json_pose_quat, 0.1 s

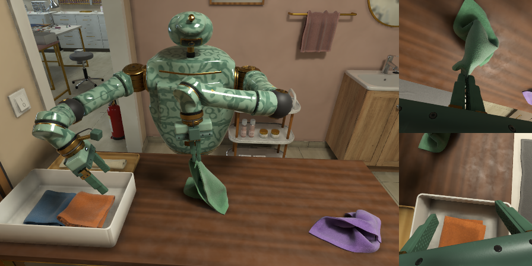R 573 -221 172, -8 47 -88, 95 30 8, 100. L 487 50 198, 15 10 -98, -17 98 7, 4. Base. Camera 1153 98 686, -86 -5 -51, -6 100 0
{"right": {"position": [0.573, -0.221, 0.172], "rotation": [0.174, -0.564, -0.788, -0.175], "gripper": 0.100}, "left": {"position": [0.487, 0.050, 0.198], "rotation": [0.077, -0.080, 0.993, 0.044], "gripper": 0.004}, "base": [0.000, 0.000, 0.000]}

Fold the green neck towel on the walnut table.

{"right": {"position": [0.573, -0.222, 0.172]}, "left": {"position": [0.487, 0.029, 0.181], "rotation": [0.062, -0.052, 0.995, 0.056], "gripper": 0.001}}
